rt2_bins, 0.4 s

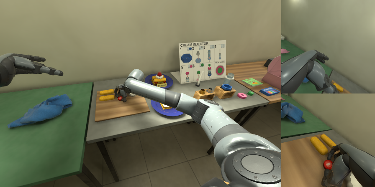R 685 -130 10, -8 20 -98, 97 25 -3, 17, tips 17 22 107, 26 67 108, 6 44 75, -13 41 66. L 573 112 332, 49 -70 -52, -84 -55 -5, 96, tips 17 13 122, 29 -106 123, 6 -107 125, -18 -107 121. Base. Head -23 39. Camera 128 -34 503, 71 -31 -63, -40 -92 0

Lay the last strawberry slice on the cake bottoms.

0 128 128 128 128 128 128 223 128 130 127 128 126 127 128 128 127 128 128 126 128 128 128 128 128 128 0 128 128 128 128 128 128 128 128 128 128 128 128 128 128 128 128 128
